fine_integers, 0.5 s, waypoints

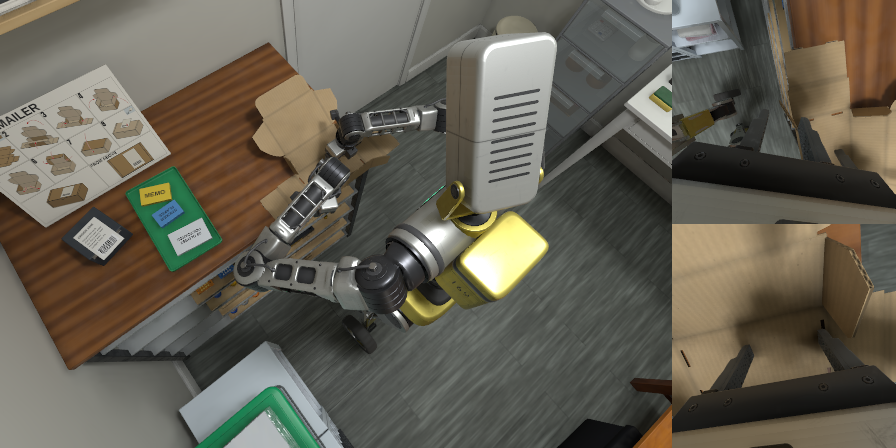R 459 -59 876, 18 -1 -98, -3 -100 0, 90. L 344 140 964, 16 15 -98, 89 -45 8, 42. Base. Camera 27 400 1921, 23 -26 -94, -66 -75 5
45863,-5878,87628,31255,-464,2872,8999,34407,14003,96375,-26137,-16267,-3356,4187,0,0,0

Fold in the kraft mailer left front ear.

45857,-5978,86645,31283,-469,2809,9000,34553,13936,95570,-25221,-16567,-3274,4187,-2,0,0
